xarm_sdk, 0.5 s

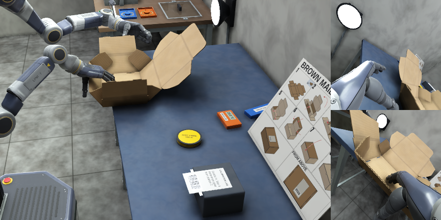R 420 28 829, 16 4 -99, 94 30 16, 96, tips 15 -12 123, 21 106 124, 4 101 126, -12 107 121, -28 103 103. L 590 331 906, 8 -98 -20, -100 -8 0, 96, tips 16 12 123, 21 -104 125, 4 -106 125, -13 -107 121, -28 -103 103. Base. Camera 506 -1357 1638, 11 83 -55, 99 -12 0
right.set_servo_cartesian([420.0, 28.4, 828.8, 170.8, 0.5, 107.5])
right.set_gripper_position(850)
right.move_thumb(15.2, -12.5, 122.9)
right.move_index(20.9, 106.1, 124.1)
right.move_middle(4.1, 100.8, 125.9)
right.move_ring(-12.4, 106.8, 121.3)
right.move_little(-27.8, 103.2, 102.9)
left.set_servo_cartesian([589.7, 331.1, 906.4, -179.1, -78.3, -86.2])
left.set_gripper_position(850)
left.move_thumb(15.6, 11.6, 123.2)
left.move_index(21.0, -103.9, 124.8)
left.move_middle(4.2, -106.5, 125.3)
left.move_ring(-12.6, -107.2, 121.1)
left.move_little(-27.6, -102.5, 103.2)
base.move(0.0, 0.0, 0.0)

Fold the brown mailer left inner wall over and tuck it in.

right.set_servo_cartesian([435.8, 15.4, 834.4, 186.1, 0.0, 123.9])
right.move_thumb(15.1, -12.4, 123.0)
right.move_index(20.8, 106.0, 124.2)
right.move_middle(3.5, 104.6, 126.9)
right.move_ring(-12.0, 106.4, 122.1)
right.move_little(-28.0, 104.6, 102.5)
left.set_servo_cartesian([629.5, 238.8, 885.0, -195.4, -77.8, -72.1])
left.move_thumb(15.0, 11.9, 123.2)
left.move_index(21.0, -105.9, 124.6)
left.move_middle(3.5, -106.6, 125.7)
left.move_ring(-12.5, -107.0, 121.2)
left.move_little(-28.3, -105.1, 101.5)
base.move(0.1, -0.1, 0.0)
